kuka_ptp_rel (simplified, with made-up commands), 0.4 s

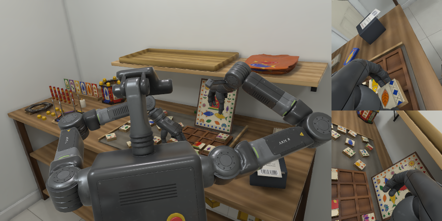R joints 144 82 -88 123 92 -81 34, 449 -323 1010, 17 3 -99, 97 17 17, 54, tips 15 12 124, 24 81 126, 6 82 125, -10 40 66, -22 39 59. L joints 111 11 -82 94 119 -68 -39, 396 -119 871, -1 -2 -100, 50 87 -2, 44, tips 15 -16 125, 24 -75 125, 6 -75 125, -10 -42 56, -22 -42 51. Torso joints 124. Base. Camera -518 -19 1450, 91 -8 -40, -13 -99 -9

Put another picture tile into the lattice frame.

R: PTP_REL {A1 -0.01, A2 -0.21, A3 -0.02, A4 0.03, A5 -0.07, A6 -0.02, A7 0.20}
R: GRIP(53.8)
L: PTP_REL {A1 -1.86, A2 -7.05, A3 0.33, A4 -3.70, A5 1.16, A6 -3.18, A7 -7.14}
L: GRIP(28.8)
